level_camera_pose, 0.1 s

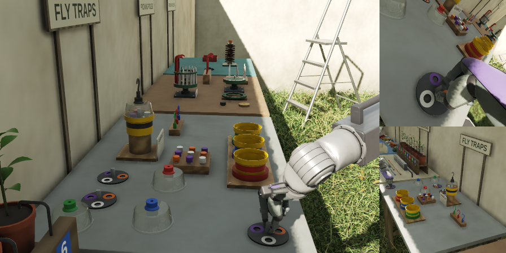R 187 497 799, 0 100 0, -31 0 95, 0, tips 15 39 122, 16 61 122, 6 35 84, -8 30 75, -17 31 67. Base. Camera 521, 0 30 95, 100 0 0
R547624450500600500469500595000t500500500i500500500m500500500r500500500l500500500 B500500500

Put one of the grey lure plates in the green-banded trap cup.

R547622451500600500468500595001t502518492i502483495m500498497r500499496l502500496
